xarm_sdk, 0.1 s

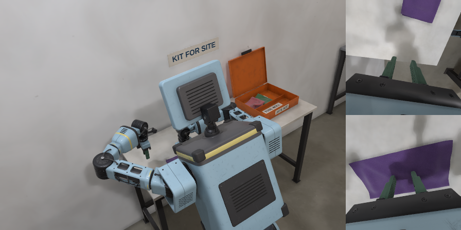R 444 -18 27, -1 0 -100, -7 -100 0, 41. L 484 221 148, 1 1 -100, -100 8 -1, 37. Base. Camera -682 540 1213, 75 -34 -56, -49 -86 -13
right.set_servo_cartesian([443.7, -18.1, 27.5, -179.9, 0.5, -3.9])
right.set_gripper_position(313)
left.set_servo_cartesian([484.2, 221.2, 148.4, -179.7, 0.7, -94.4])
left.set_gripper_position(288)
base.move(0.0, 0.0, 0.0)

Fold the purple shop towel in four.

right.set_servo_cartesian([442.4, -18.7, 18.5, -179.9, 0.4, -3.9])
left.set_servo_cartesian([484.4, 221.1, 148.2, -179.7, 0.7, -94.4])
base.move(0.0, -0.2, 0.0)
